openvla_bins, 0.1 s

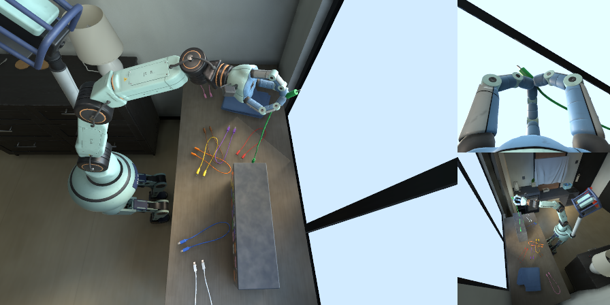R 139 -133 533, 89 38 -24, 5 46 89, 1, tips 0 -8 129, 8 2 133, -9 2 133. Base. Camera 1208, 5 -45 -89

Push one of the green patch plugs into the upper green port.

137 124 131 126 128 120 0 128 128 128 128 128 128 128 128 128 128 128 128
